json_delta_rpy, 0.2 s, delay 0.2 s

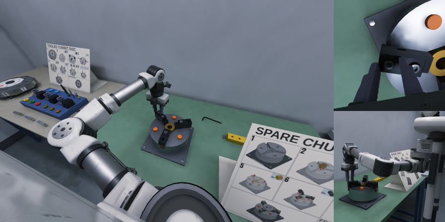R 662 238 166, 0 0 -100, -14 -99 0, 30. Base. Camera 247 29 614, 67 25 -70, 35 -94 0

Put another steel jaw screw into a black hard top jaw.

{"arm": {"position": {"x": -0.1, "y": 0.0, "z": 12.8}, "rotation": {"roll": 0.1, "pitch": -0.1, "yaw": -0.1}, "grip": 0.47}}
